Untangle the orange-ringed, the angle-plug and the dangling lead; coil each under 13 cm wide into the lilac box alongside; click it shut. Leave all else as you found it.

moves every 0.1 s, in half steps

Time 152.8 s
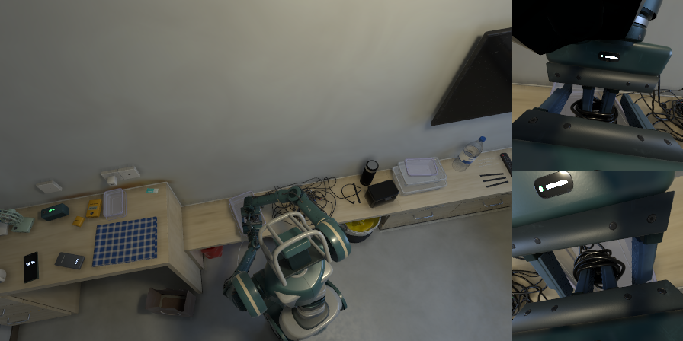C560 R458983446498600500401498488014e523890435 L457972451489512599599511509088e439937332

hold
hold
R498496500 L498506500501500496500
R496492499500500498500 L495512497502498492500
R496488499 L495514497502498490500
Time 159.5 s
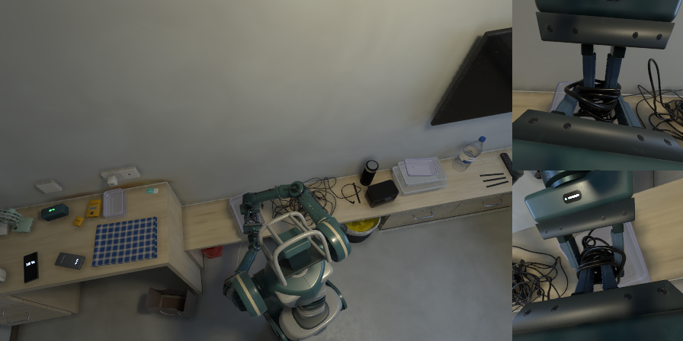C560 R458972445500600500401500489014e525883438 L457971451488506599598517511058e439937332

L486542497492498475500
L484542496494496466500
L484542496495496462500
R495468497 L486532499496494464490
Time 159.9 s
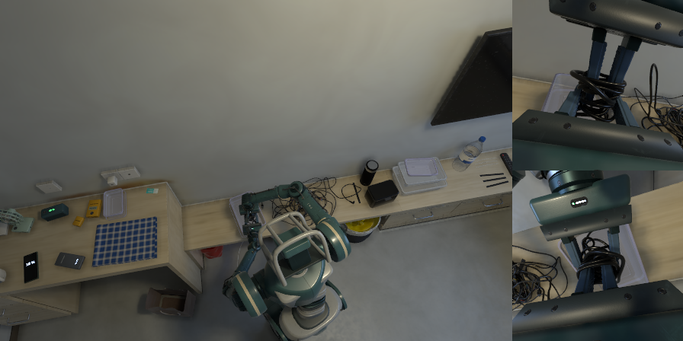C560 R457970444500600500401499488014e524882438 L456975450489509599599497511050e438937332

L492516500499496471490
L498504500500498482490
L498502500500498492490
L498502500500498498490
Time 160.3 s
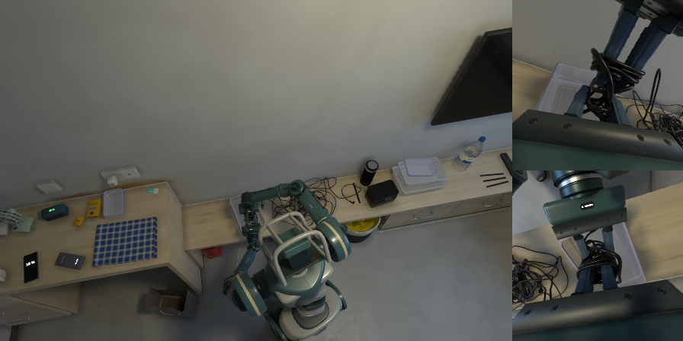C560 R457968444500600499401499488014e525881439 L456977450488511599598484513035e439937333

L498500500500500500490
L498500500500500500490
L498500500500500500490
L498500500500500500490
